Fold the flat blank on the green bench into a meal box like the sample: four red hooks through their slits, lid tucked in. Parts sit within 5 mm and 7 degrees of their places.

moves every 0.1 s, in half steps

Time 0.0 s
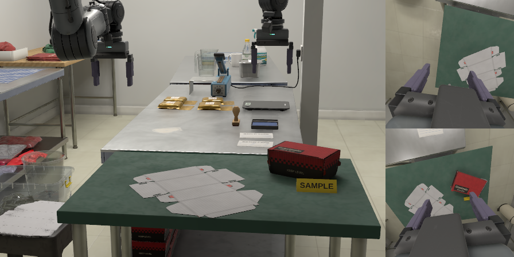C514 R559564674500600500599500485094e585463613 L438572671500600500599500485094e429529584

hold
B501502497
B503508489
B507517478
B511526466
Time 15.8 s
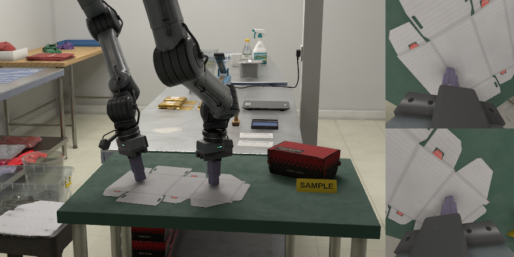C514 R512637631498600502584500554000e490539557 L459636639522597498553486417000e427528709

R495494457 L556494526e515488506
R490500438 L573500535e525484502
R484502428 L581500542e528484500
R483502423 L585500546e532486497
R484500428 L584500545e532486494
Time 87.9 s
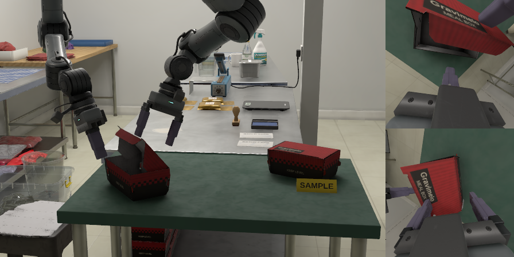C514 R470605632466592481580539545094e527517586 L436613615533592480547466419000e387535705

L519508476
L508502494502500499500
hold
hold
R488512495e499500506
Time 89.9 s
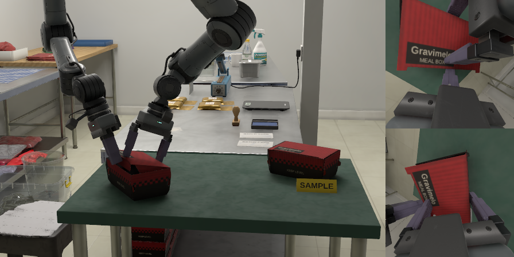C514 R462619628466592481580539545094e521522587 L445617616534592481546466418000e390536703

R496510498 L485510492
R497508500 L470500486500500500540
R499510498 L462486501501502504540
R499514498 L463476521502504512540
R498516501 L462470532502504514540e478482534
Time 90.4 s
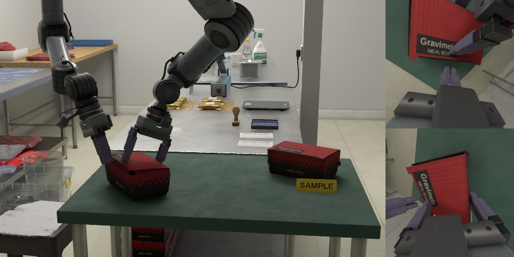C514 R461621628466592481580539545094e520523587 L439616616532593481547468418004e386535704

R498516501 L459468532504502515540
R500512500 L459468532504502515540
R500508500 L457468530502504514540
L459470532502504514539
R502502499 L457470530503502516500
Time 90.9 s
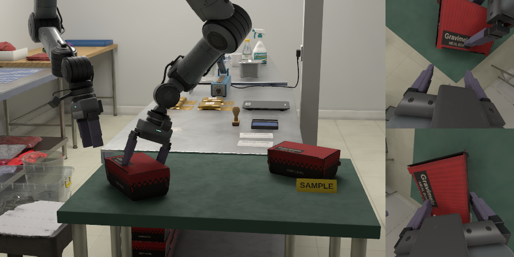C514 R461624628465592480580540545094e519524587 L427606626517597483548477415084e377529712

R504488502 L462472526503502513500
R507472499 L470476523502502512500
R515456487 L484488516
R520448471
R525442461e542470463
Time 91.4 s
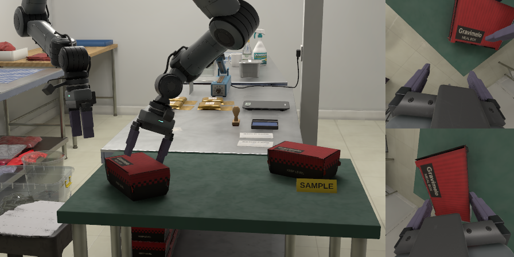C514 R463615625466592481580539545094e524520583 L420601631509598485548482414094e367525713

R525438461
R523444465e537466466
R517454470e536462483
R510474484e525472495
R503492495
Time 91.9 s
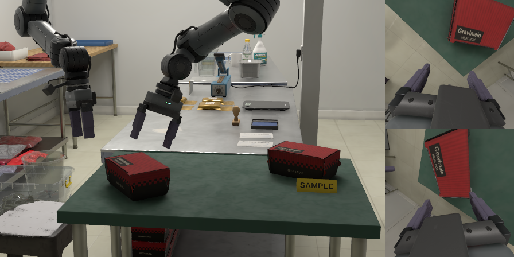C514 R469602617466592481580539545094e534511576 L421601631509598484549482414094e367525713

hold
L499498498
hold
hold
hold
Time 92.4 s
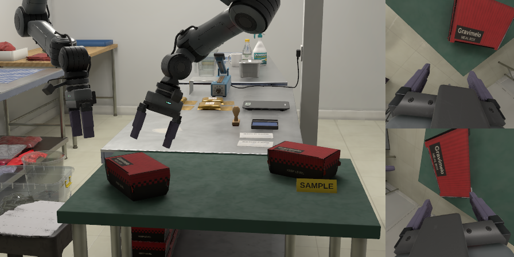C514 R469602616466592481580539545094e534511576 L420601631509598485548482414094e368525713

hold
hold
hold
hold
hold
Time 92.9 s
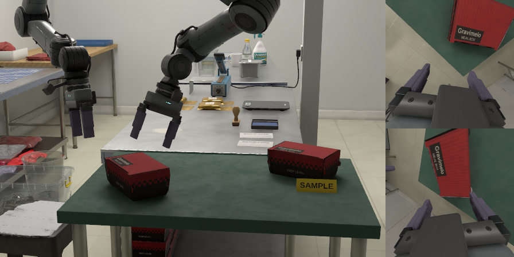C514 R469602616466592481580539545094e534511576 L420601631509598485549482414094e368525713

done
